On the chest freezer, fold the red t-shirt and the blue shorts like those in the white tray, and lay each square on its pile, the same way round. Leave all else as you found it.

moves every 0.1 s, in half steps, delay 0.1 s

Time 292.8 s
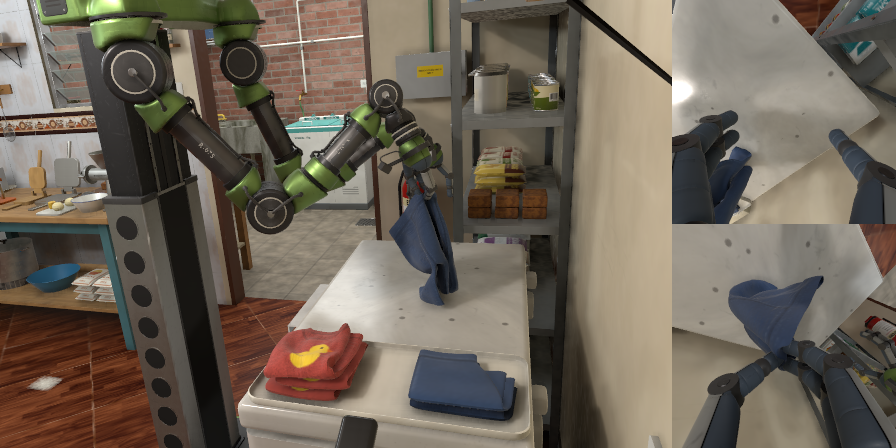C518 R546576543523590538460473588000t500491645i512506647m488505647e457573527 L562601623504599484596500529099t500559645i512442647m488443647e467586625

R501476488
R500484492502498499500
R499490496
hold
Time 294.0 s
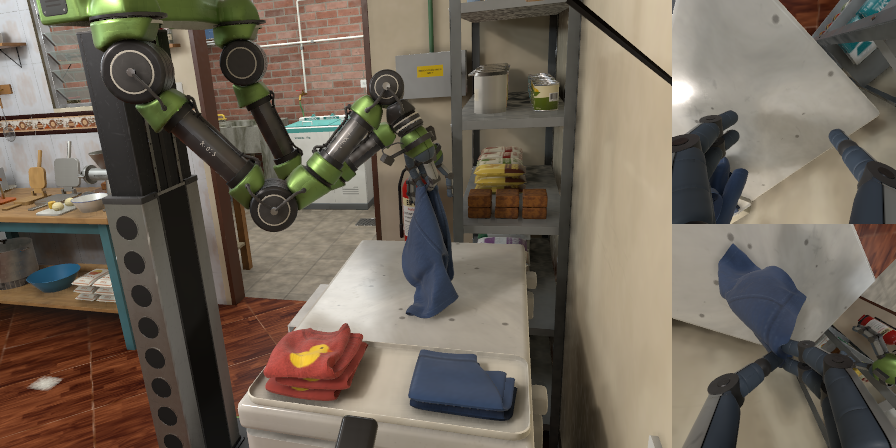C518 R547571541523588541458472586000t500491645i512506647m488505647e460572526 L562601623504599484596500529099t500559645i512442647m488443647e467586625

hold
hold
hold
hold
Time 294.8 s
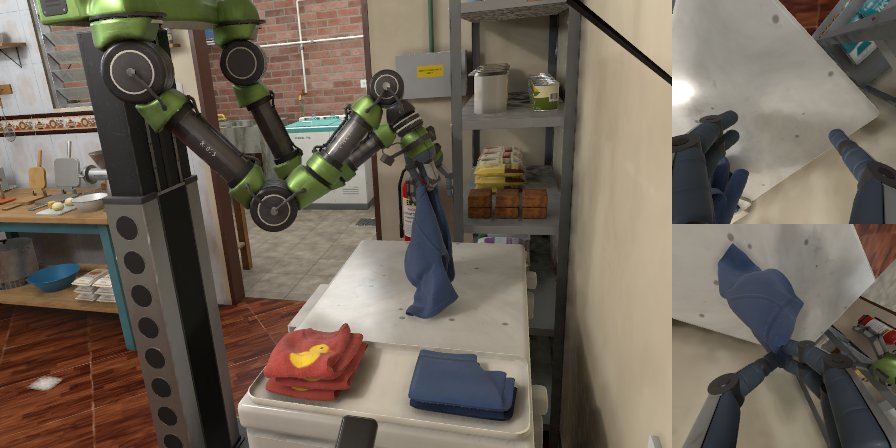C518 R547571541523588541458472586000t500491645i512506647m488505647e460572526 L562601623504599484596500529099t500559645i512442647m488443647e467586625

hold
hold
hold
R496492499 L498494499
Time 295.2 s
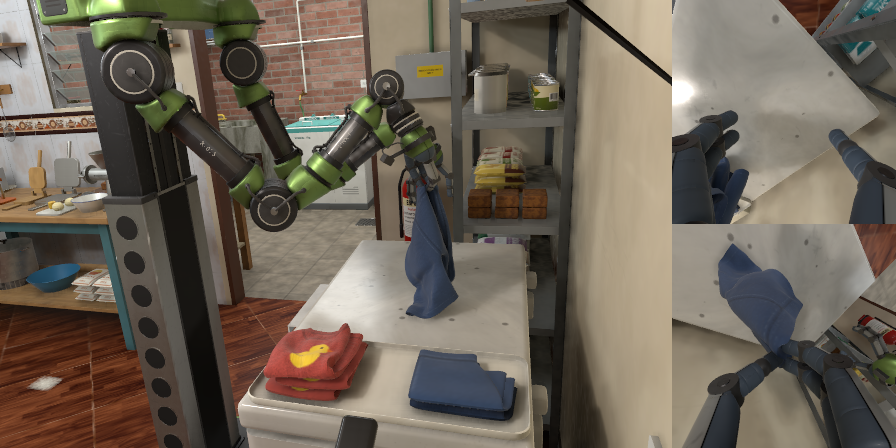C518 R547571541523588541458472586000t500491645i512506647m488505647e460572526 L562601623504599484596500529099t500559645i512442647m488443647e467586625

R496480499e501482498 L498480499e504480499
R497460497e502462499 L498460499e504462499
R497442497e502446499 L498440499e504446499
R497432497e504440499 L496434499e506442500
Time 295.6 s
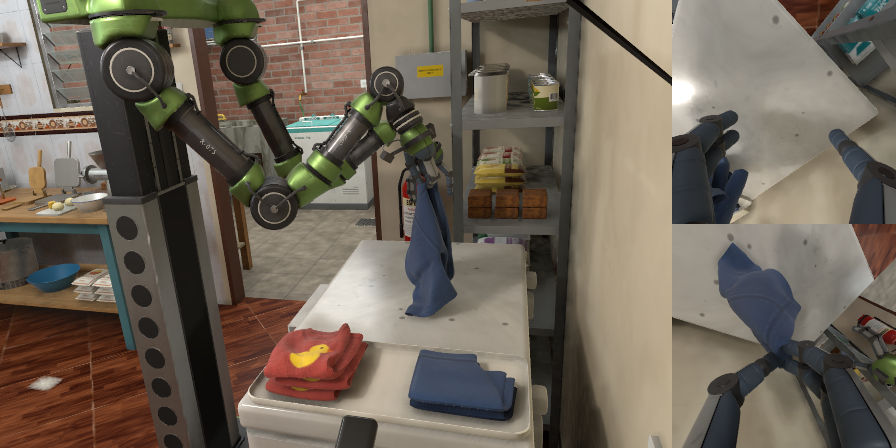C518 R547569541523588541458472586000t500491645i512506647m488505647e460569526 L563599623504599484596501529099t500559645i512442647m488443647e467584625

R496434499e504440499 L496434499e506442500
R496438499e504442499 L496438499e504442499
R498448499e498446499 L499446498e502444501
R498462499e494454498 L499460498e496450499
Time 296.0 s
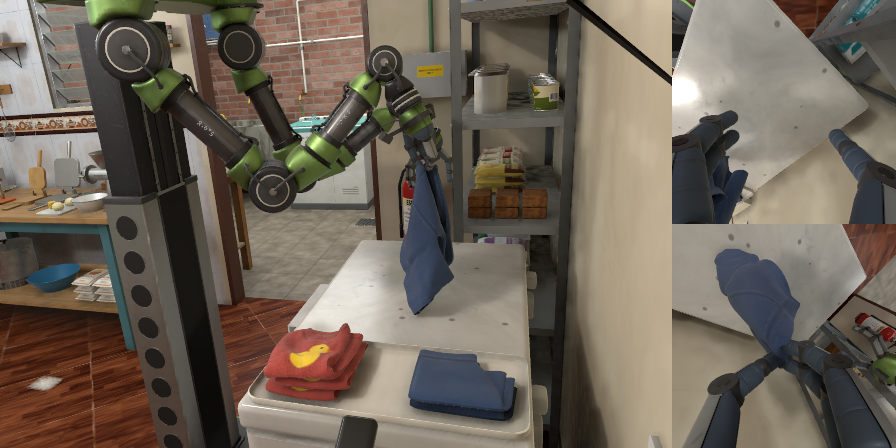C518 R546558541523588541458472586000t500491645i512506647m488505647e460560526 L563588623504599484596500529099t500559645i512442647m488443647e467575625

hold
L496492499
hold
hold
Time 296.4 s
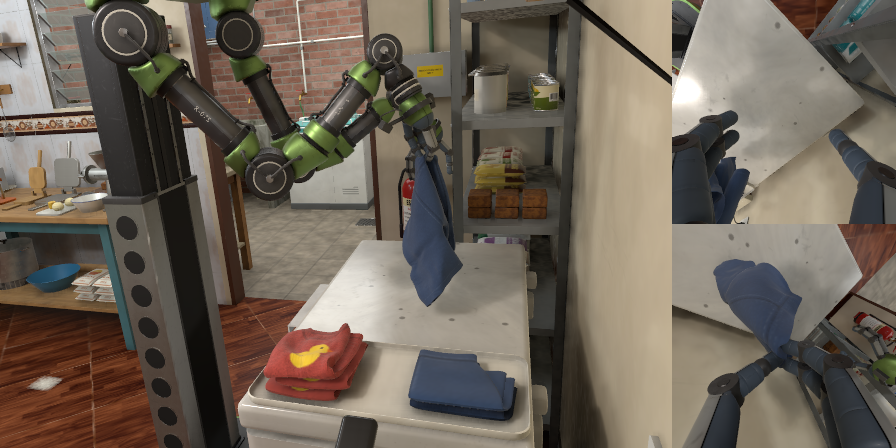C518 R546554541523588541458472586000t500491645i512506647m488505647e459554526 L563584623504599484596500529099t500559645i512442647m488443647e467569625

hold
hold
hold
hold
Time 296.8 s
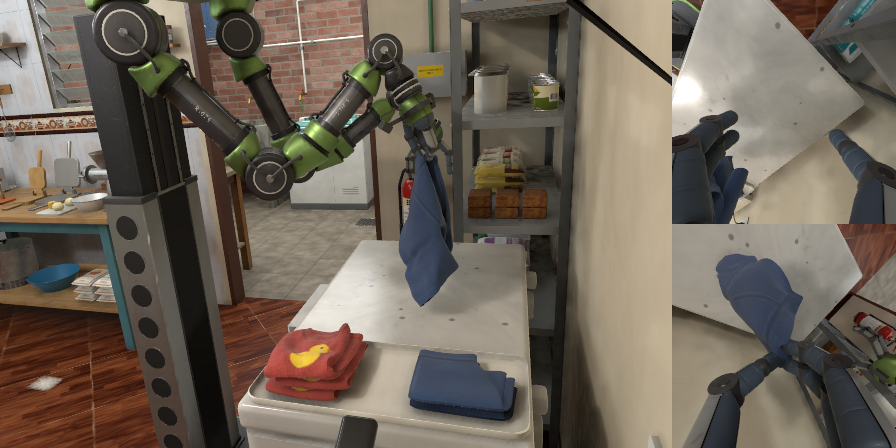C518 R547554541523588541458472586000t500491645i512506647m488505647e460554526 L563584623504599484596500529099t500559645i512442647m488443647e467569625

R494496498501498498500 L495496496t500497500i500502500m500502500
R495496496499498498500 L493496494498500499500t500488500i500510500m500510500
R495498496497494497500 L493496490496502501500t500487500i500511500m500511500
R495498496495492495500 L490496485493504502500t500488500i500511500m500511500
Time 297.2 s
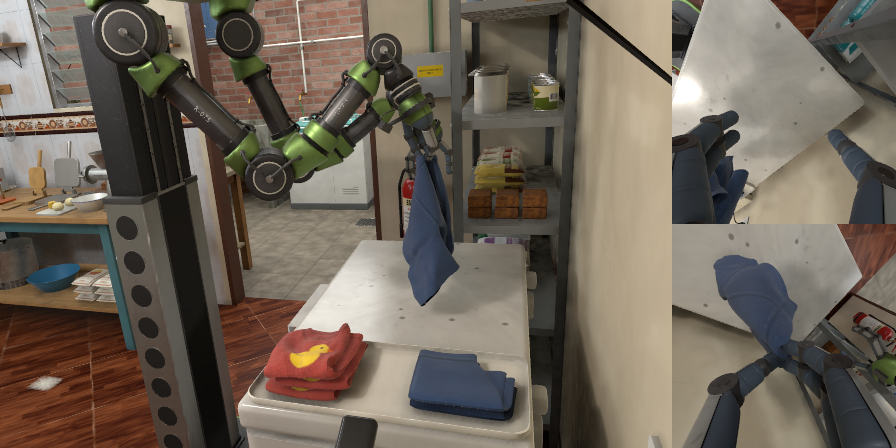C518 R546554541523588541457472586000t500491645i512506647m488505647e459554526 L562583623504599484596500529094t500556645i512445647m488445647e466569625

R493500496491488493500 L488496478489506501500t500488500i500511500m500511500
R493500496490486491500 L485494473487508501500t500488500i500511500m500512500
R491500495489484489500 L480494467485508502500t500488500i500512500m500512500
R490500493487482488500 L479494463483510501500t500495500i500512500m500511500
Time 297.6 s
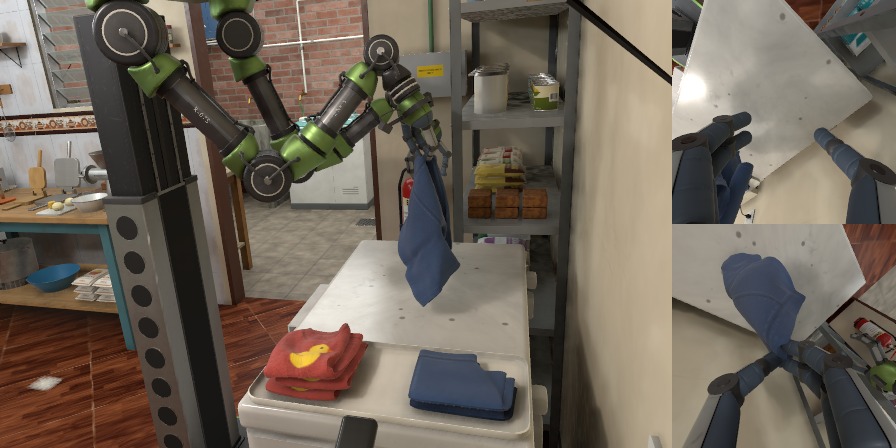C518 R546554541524589539451477584000t500491645i512506647m488505647e458555526 L561583620503598479597503526064t500540645i512458647m488459647e466569625

R490500493485480487500 L478494459482510503500t500495500i500505500m500505500
R490500493485478487500 L476494458481512503500t500497500i500505500m500504500
R490500493485478486500 L476494458481510503500t500493499i500504499m500504499
R490500493485478486500 L476494460481510503500t500498500i500502500m500502500
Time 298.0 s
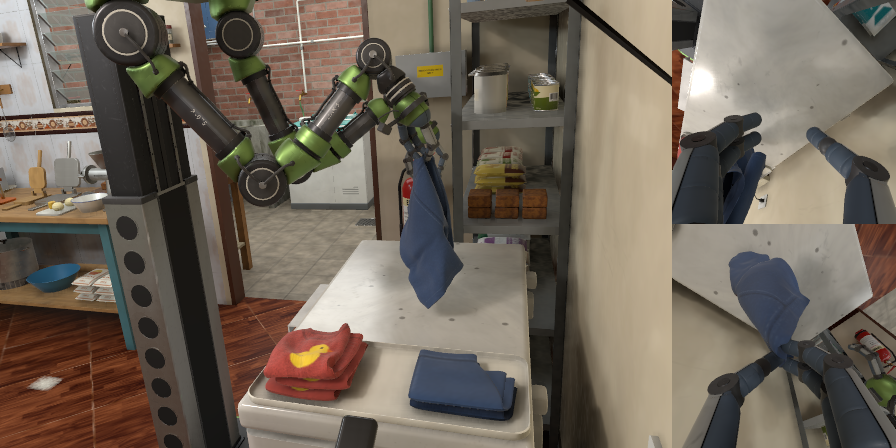C518 R545554540526590534441487580000t500491645i512506647m488505647e455557526 L558582614500595470598506520048t500533645i512468647m488468647e464569625

R491500495485480486500 L478494461481510503500t500494499i500505499m500505499
R489500495485480487500 L478494459482512503500t500502500i500500501m500500501
R491500495485480487500 L478494459481512503500i500499500m500499500
R490500493485478487500 L478494459481512503500t500503501i500498500m500498500
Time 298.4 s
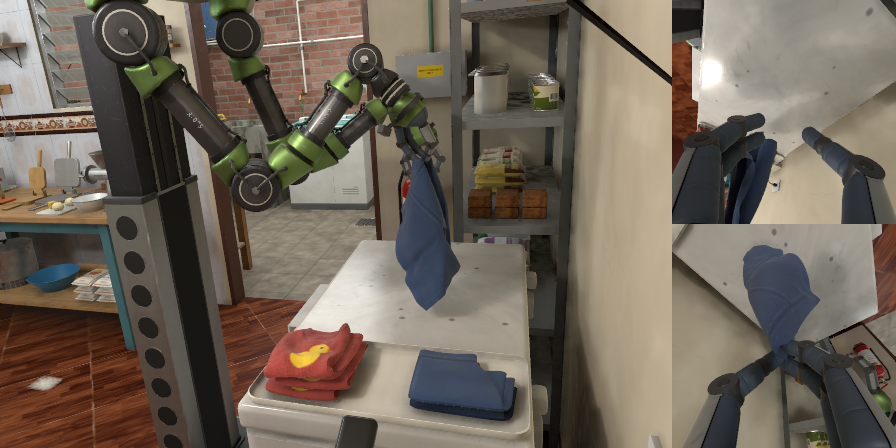C518 R544555539529591530432498573000t500491645i512506647m488505647e451560526 L554582607496592460599510513039t500528645i512472646m488472646e463570625

R490500493485478486500 L476494460481510503500
R490500493485478486500 L476494460481510503500
R489500495485480486500 L476494458482510503500
R489500495485480486500 L476494458481510503500
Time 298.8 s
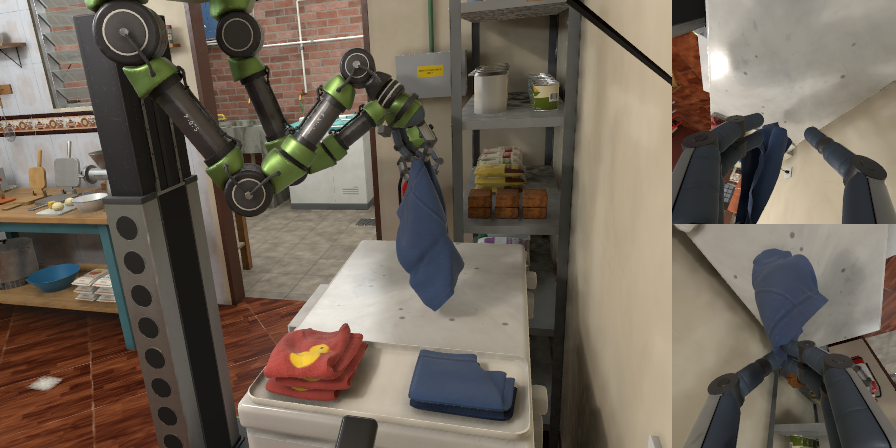C518 R543555538532591526424509564000t500491645i512506647m488505647e447562526 L551581601492587451599513506044t500531646i512470647m488470646e461570625

R489500495485480486500 L478494459481510503500
R490502493485478487500 L478494461481510503500
R490500493485478487500 L478494459481512501500
R490502493485478487500 L478494459481512501500
